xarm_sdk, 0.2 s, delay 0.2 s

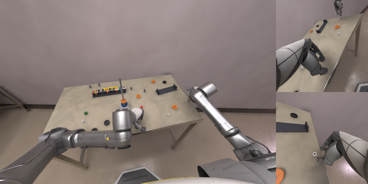R 559 -518 808, 5 7 -100, 81 -59 0, 16, tips 15 28 134, 16 73 135, 7 47 80, -11 44 71. L 408 -78 848, -5 -7 -100, -84 54 0, 32, tips 13 -18 134, 16 -84 136, 7 -47 80, -11 -43 72. Base. Camera 133 -17 1403, 68 -13 -72, -19 -98 0
right.set_servo_cartesian([559.4, -517.9, 808.1, -179.9, -5.2, 53.6])
right.set_gripper_position(127)
right.move_thumb(14.9, 28.3, 134.2)
right.move_index(16.4, 73.2, 135.3)
right.move_middle(6.9, 46.8, 80.5)
right.move_ring(-10.9, 43.8, 71.2)
left.set_servo_cartesian([408.0, -78.4, 848.5, 180.0, -4.8, -122.5])
left.set_gripper_position(260)
left.move_thumb(13.2, -17.6, 134.1)
left.move_index(16.3, -84.1, 135.6)
left.move_middle(6.7, -47.0, 80.0)
left.move_ring(-11.2, -43.4, 71.5)
base.move(0.0, 0.0, 0.0)

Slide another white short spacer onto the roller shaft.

right.set_servo_cartesian([562.0, -514.9, 803.3, -179.9, -5.2, 53.6])
right.set_gripper_position(129)
right.move_thumb(15.2, 28.0, 134.2)
right.move_index(15.5, 73.4, 135.2)
right.move_middle(6.8, 47.0, 81.0)
right.move_ring(-10.9, 43.8, 71.3)
left.set_servo_cartesian([407.9, -78.3, 848.5, 180.0, -4.8, -122.5])
left.set_gripper_position(262)
left.move_thumb(13.3, -17.4, 134.1)
left.move_index(16.3, -84.2, 135.6)
left.move_middle(6.7, -47.0, 80.1)
left.move_ring(-11.1, -43.4, 71.6)
base.move(0.1, 0.2, 0.0)
